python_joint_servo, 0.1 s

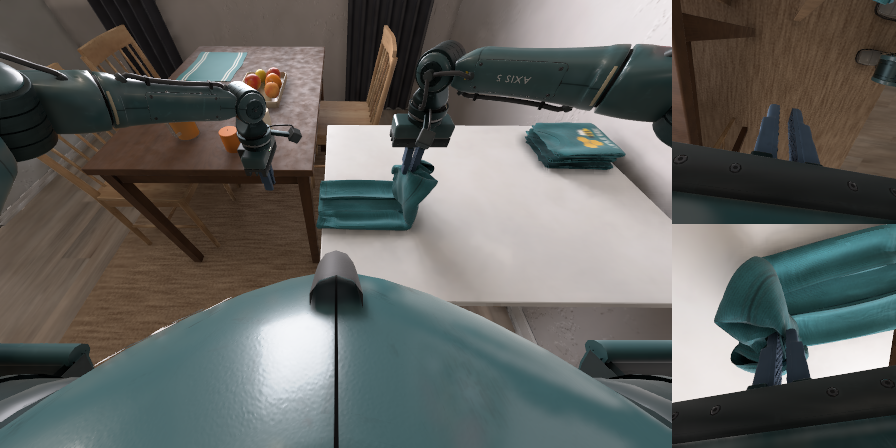R joints 99 33 -106 84 -82 80 -130, 525 -170 919, 0 -1 -100, 1 100 -1, 7. L joints 96 28 -115 76 101 -70 -48, 545 175 852, 0 1 -100, -100 5 0, 12. Torso joints 367. Base. Head 0 54. Camera 102 0 1285, 58 0 -81, 0 -100 0
right.servo_j([1.721, 0.571, -1.846, 1.465, -1.424, 1.402, -2.271])
right.gripper.move(0.007)
left.servo_j([1.671, 0.489, -2.013, 1.327, 1.758, -1.219, -0.836])
left.gripper.move(0.012)
torso.move(0.367)
base.move(0.000, 0.000, 0.000)
head.move(0.001, 0.948)

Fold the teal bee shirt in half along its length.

right.servo_j([1.720, 0.526, -1.850, 1.446, -1.432, 1.412, -2.243])
